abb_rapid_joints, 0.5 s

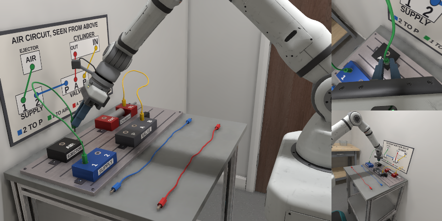R joints -1 42 95 62 29 -97, 729 110 114, 42 44 -80, 72 -69 0, 14. Torso joints 544. Base. Camera 110 782 495, 41 -84 -37, -90 -43 -1
MoveAbsJ [-1.1,41.9,95.0,61.7,29.3,-96.6], vmax, fine, tool0;
g_MoveTo 14.1;
Set_torso [543.7];
Set_base [0.0,0.0,0.0];

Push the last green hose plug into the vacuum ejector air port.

MoveAbsJ [-3.0,46.3,90.9,71.3,28.6,-103.7], vmax, fine, tool0;
g_MoveTo 0.0;
Set_base [0.2,0.0,0.0];
